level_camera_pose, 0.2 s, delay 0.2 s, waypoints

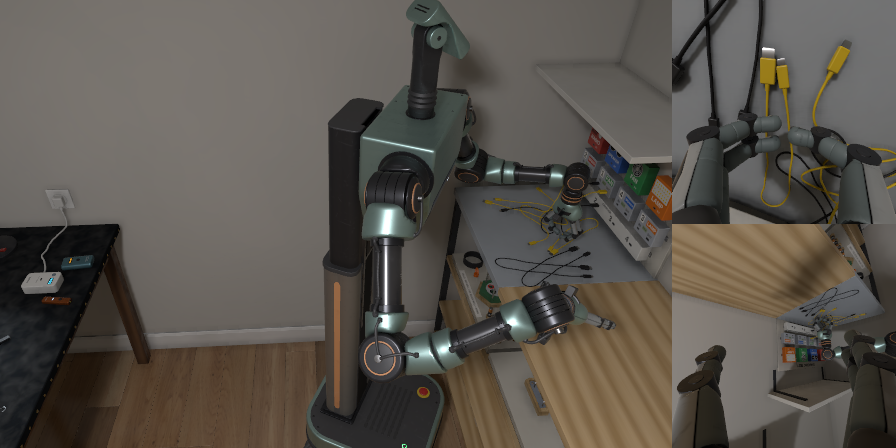R 511 811 779, 58 58 58, -71 0 71, 126, tips 0 -75 146, 12 74 147, -12 74 147. L 739 1065 1343, 5 100 4, -63 0 77, 6, tips 0 12 128, 12 -11 129, -12 -10 130. Base. Camera 1096, 0 60 80, 100 0 0
R628703445558558558429500571126t500500500i500500500m500500500 L685766586505600504437500577006t500500500i500500500m500500500 B500500500

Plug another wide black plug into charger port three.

L685767586506600504438500578008t500501502i500498501m500499501 B500501500
